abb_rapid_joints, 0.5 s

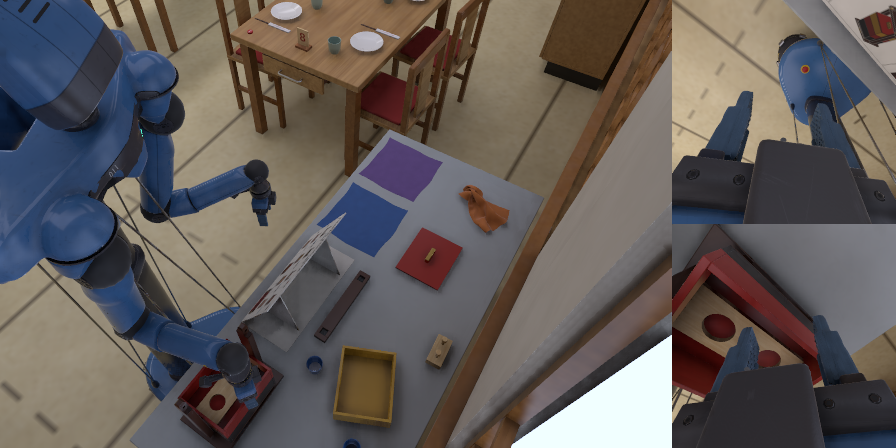R joints 19 -17 125 -3 -104 -47, 315 -311 188, 3 -7 -100, 45 -89 8, 56. L joints 22 -24 130 0 -106 -21, 267 290 191, 0 0 -100, 1 -100 0, 60. Torso joints 844. Base. Camera 583 -676 1531, -4 58 -82, 100 7 0
T_ROB_R: MoveAbsJ [19.1,-17.4,124.7,-3.4,-104.0,-47.0], vmax, fine, tool0;
T_ROB_R: g_MoveTo 56.2;
T_ROB_L: MoveAbsJ [21.8,-24.0,130.0,0.0,-106.2,-21.4], vmax, fine, tool0;
T_ROB_L: g_MoveTo 60.0;
Set_torso [844.3];
Set_base [0.0,0.0,0.0];

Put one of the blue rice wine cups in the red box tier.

T_ROB_R: MoveAbsJ [24.5,-10.5,117.1,4.1,-95.7,-34.3], vmax, fine, tool0;
T_ROB_R: g_MoveTo 62.2;
Set_base [0.1,0.1,0.0];
